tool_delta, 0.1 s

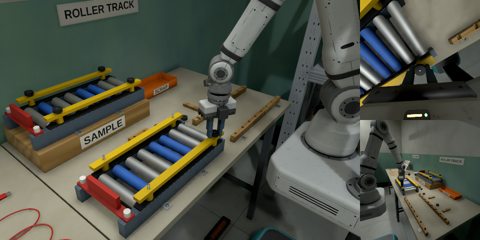R 127 520 769, 0 100 0, 92 0 38, 27. Base. Camera 622, 1 52 85, 100 -2 0

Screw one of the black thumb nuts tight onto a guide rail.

R500500500500500502513 B500500500
